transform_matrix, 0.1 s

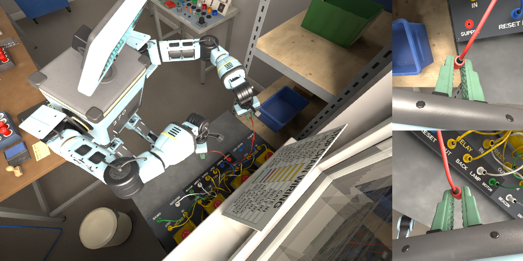R 519 -15 201, 18 -14 -97, 49 -85 21, 12. L 654 282 199, 34 16 -92, -69 -62 -37, 12. Base. Camera 645 -311 983, -23 44 -87, 90 44 -1
right matrix: 0.855 0.488 0.177 0.519 0.512 -0.848 -0.136 -0.015 0.084 0.207 -0.975 0.201; gripper: 0.012
left matrix: 0.633 -0.694 0.343 0.654 -0.768 -0.619 0.164 0.282 0.099 -0.367 -0.925 0.199; gripper: 0.012
base: 0.000 0.000 0.000

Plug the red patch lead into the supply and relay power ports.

right matrix: 0.871 0.417 0.260 0.557 0.450 -0.889 -0.084 0.006 0.196 0.190 -0.962 0.204; gripper: 0.000
left matrix: 0.692 -0.605 0.393 0.684 -0.687 -0.719 0.103 0.275 0.220 -0.341 -0.914 0.202; gripper: 0.000
